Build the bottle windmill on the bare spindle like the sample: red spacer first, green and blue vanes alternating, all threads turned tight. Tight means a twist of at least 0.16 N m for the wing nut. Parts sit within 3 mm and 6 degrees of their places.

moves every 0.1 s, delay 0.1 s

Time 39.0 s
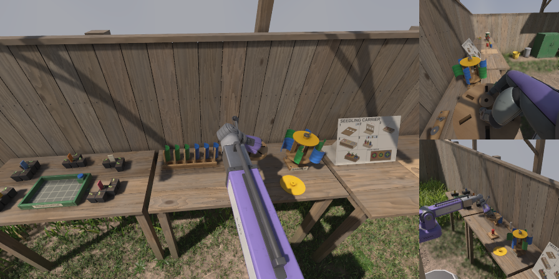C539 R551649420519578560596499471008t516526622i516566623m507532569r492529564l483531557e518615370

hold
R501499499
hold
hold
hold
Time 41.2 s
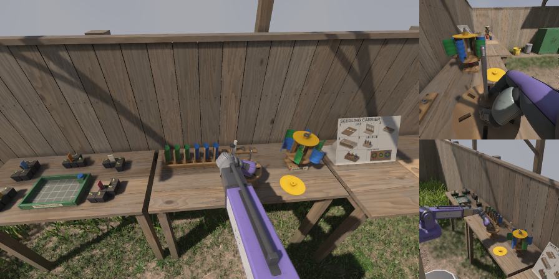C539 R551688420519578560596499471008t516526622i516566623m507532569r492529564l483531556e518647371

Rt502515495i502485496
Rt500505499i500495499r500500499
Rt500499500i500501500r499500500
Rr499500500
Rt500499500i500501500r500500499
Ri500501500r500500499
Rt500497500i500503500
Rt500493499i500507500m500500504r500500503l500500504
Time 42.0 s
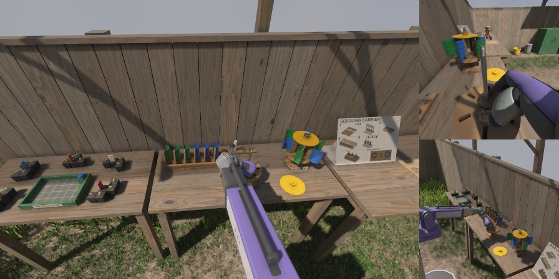C539 R551688420519578560596499471012t516524622i516568623m507532569r492529564l483531557e518647371

Rt500494499i500507500m500501507r500501506l500500505
Rt499496500i499505500m500502512l500501510
Rl500500505
Ri499501500m499503506r499501503l500500506
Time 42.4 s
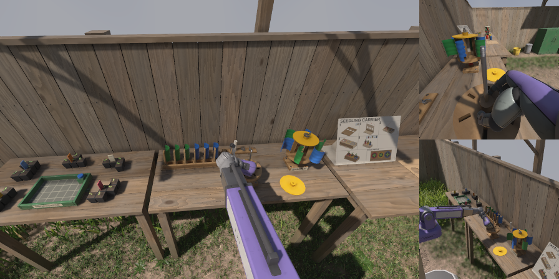C539 R551688420519578560596500471022t516518622i515575623m507533578r492530570l482531563e518647371

Rt500501500i500501500m499502504r499501503l500500505
Rt500501500
Rm500501503r500501503
Rr500501503l501501502
Rm500501502
Rm500500502r500500502l500501502
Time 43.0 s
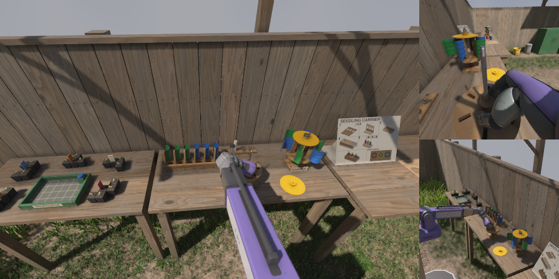C539 R551688420519578560596499471023t515519622i515577623m506536585r492531576l482531569e518647371

R500500499
hold
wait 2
R499491493
R496481486
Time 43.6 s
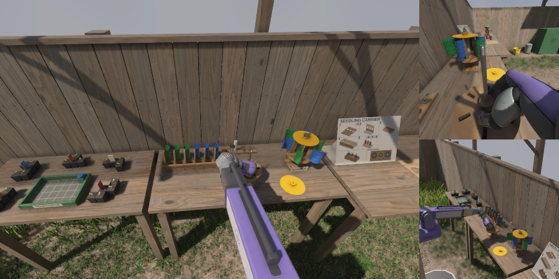C539 R551688420519578560596499471023t515519622i515577623m506536586r492531578l482532570e518647371

R493472480499500500500
R489469480498500500500
R482471488497499500500
R475475501496499500500
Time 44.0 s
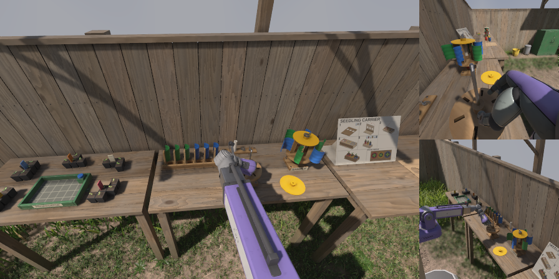C539 R548679413519579559596499471023t515519622i515577623m506536586r492531578l482532570e516639364

R469483517496498500500
R467490530497498500500
R471499541499497500500
R477507547500496500500
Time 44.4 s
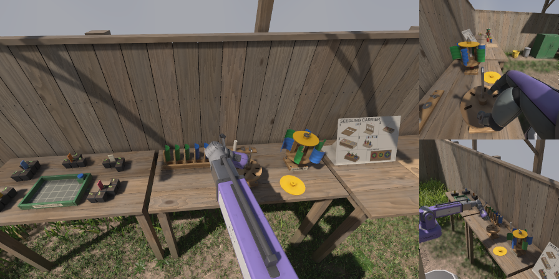C539 R537672418518581555596498473023t515519622i515577623m506536586r492531578l482532570e507632371

R485514550502496500500
R492518551503496500500
R500522550505495500500
R506524548508494500500
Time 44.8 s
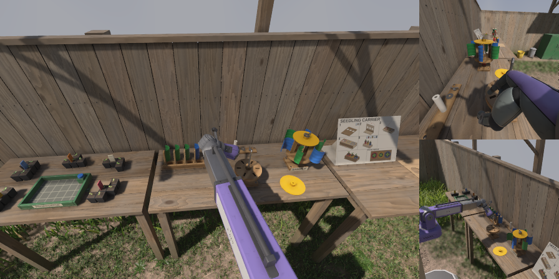C539 R529676438515581557597497478023t515519622i515577623m506536586r492531578l482532570e500636389

R512526546510494500500
R515528544512494500500
R519529543514493499500
R521530540516493499500
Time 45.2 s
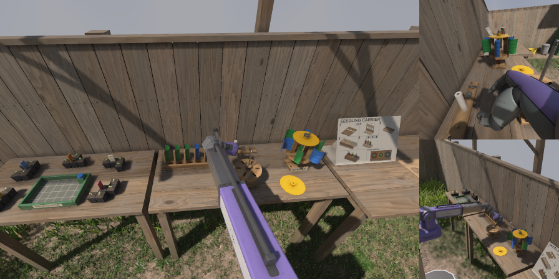C539 R532687458511573567599499485023t515519622i515577623m506536586r492531578l482532570e504648401

R521527534516493500500
R519524528515494500500
R513518522511496500500
R507514518
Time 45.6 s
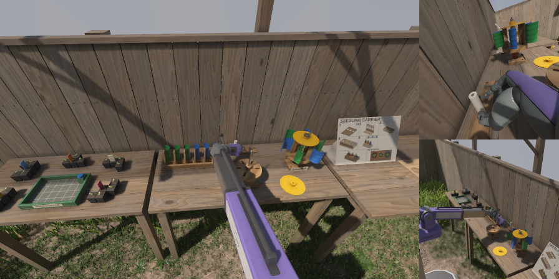C539 R539697473505558581600500494023t515519622i515577623m506536586r492531578l482532570e513665408

R503509513
R502506510
R502504506
R501503504
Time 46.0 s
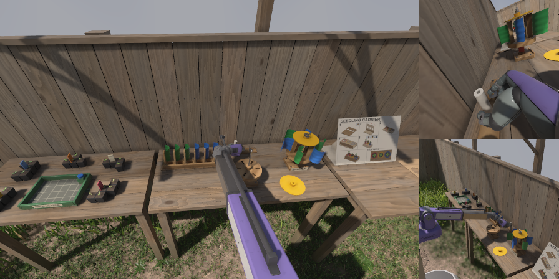C539 R541702480504554584600500495023t515519622i515577623m506536586r492531578l482532570e514671413

R501501502
hold
hold
hold
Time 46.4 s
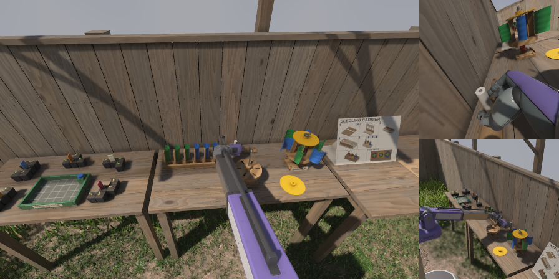C539 R541703481504554584600500495023t515519622i515577623m506536586r492531578l482532570e514672415

hold
Rt500503500i500497500
Rt500507500i500493500
Rt500510500i500490500
Rt499511500i500490500
Rt500511500i501490499
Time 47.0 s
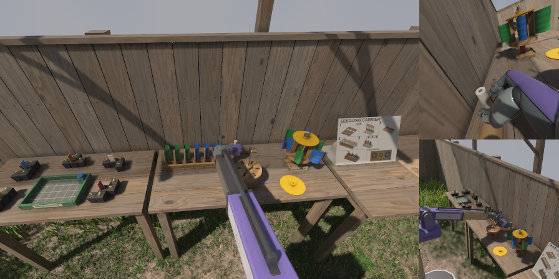C539 R541703481504554584600500495012t515526622i515569623m506536586r492531578l482532570e515672415

Rt500502499i500497500
Rt501507497i501492498m500499497r500499497l501500498
Rt502513495i502486497m500498496r500499496l502499496
Rt501515495i502484496m500498496r500499496
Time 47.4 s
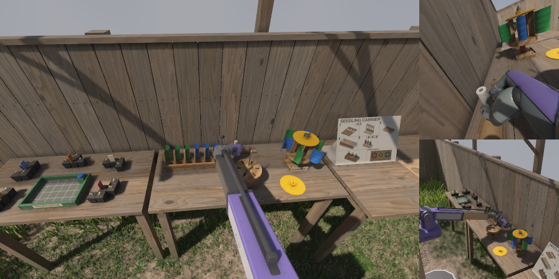C539 R541703481504554584600500495004t515531621i516564622m506536585r492531577l482532569e515672415

Rm500498496r500499496l502500496
Rt502516495i503483496m500498496r500499496l502500496
Rm500499496r500499496
Rm500499496r500499496l501499496
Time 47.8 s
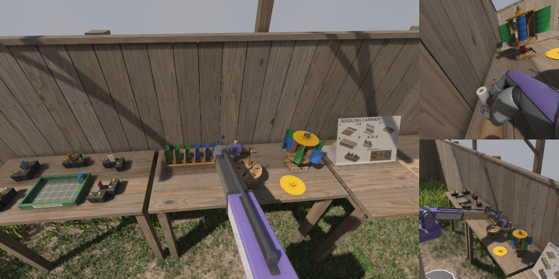C539 R541703481504554584600500495001t515532621i516562622m506533580r492530573l484531564e515671415

R501497499i501486496m501499496r500499496l500499496
R501487499m501499496r500499496
R501476498m500499496r500499496l500500497
R501467495500501500500m500499496r500499496
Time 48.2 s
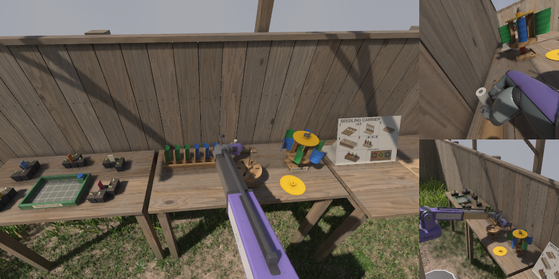C539 R541700481504554584600500495001t515531622i516561622m507532575r492529569l483530560e515670414

R502461491500502500500
R503454484500504500500m500500497r500500497l500501499
R504449478501505500500
R505448472501505500500
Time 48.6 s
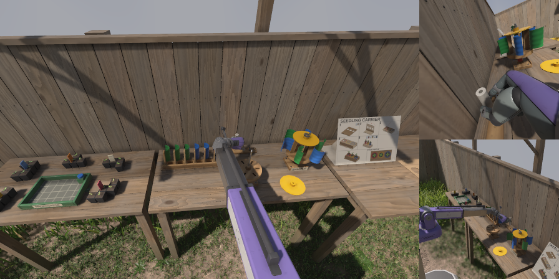C539 R542684477507555584600500491000t515531622i516561622m507531572r492528566l483531557e514657411

R505450468500505500500t503518494m500501498r500501498
R506453465500505500500
R506455462500505500500
R507457458500505500500
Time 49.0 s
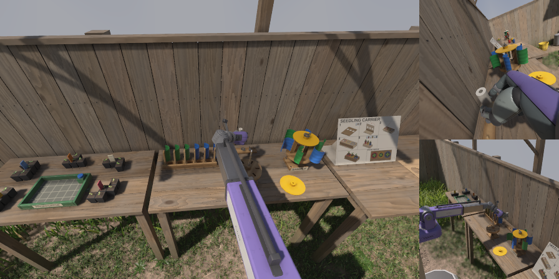C539 R544664464512554583599501485001t515531622i516561622m507532570r492529564l483531557e514640401

R507461456500505500500
R508464453501506500500
R508467452501506499500
R509472449500505499500
